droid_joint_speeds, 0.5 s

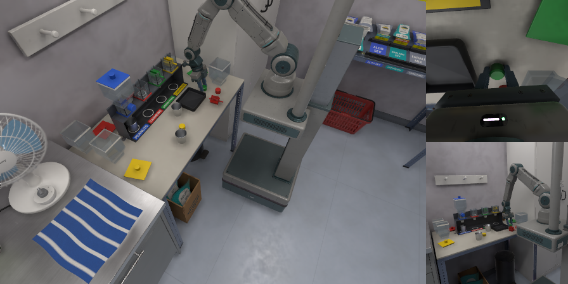R joints -7 46 -3 112 5 38 0, 469 32 15, -26 0 -97, -1 -100 0, 33. Torso joints 550. Base. Camera -49 995 940, 26 -54 -80, -90 -43 0

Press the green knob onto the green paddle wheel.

[-0.26, -0.38, -0.06, 0.37, 0.01, -0.62, 0.21, 0.78, 0.000, 0.000, 0.000, 0.000]
